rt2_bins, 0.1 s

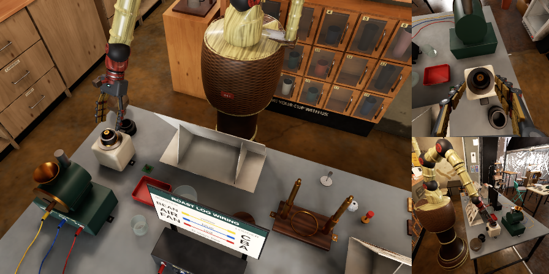R 565 -356 209, 50 -8 -86, -15 -99 0, 74. Camera 1122 297 1062, -57 -25 -78, -38 92 -2

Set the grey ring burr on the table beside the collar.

0 132 128 121 128 128 129 111
